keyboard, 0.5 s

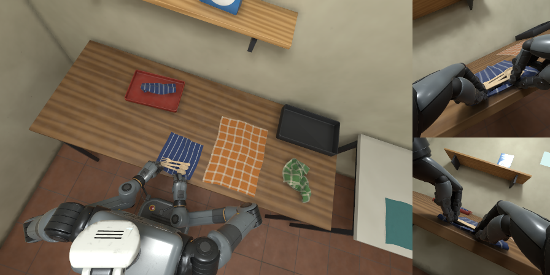R -39 1124 169, -18 65 74, 18 -72 67, 0, tips 15 38 125, 24 50 125, 6 50 125, -14 42 56. L -120 1122 210, 41 87 27, -32 41 -85, 0, tips 17 -42 124, 24 -51 125, 6 -46 124, -13 -41 57. Base. Camera 1146, 11 94 33, 99 -11 0

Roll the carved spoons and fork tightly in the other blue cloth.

L> r7 ring 0 -1 -1
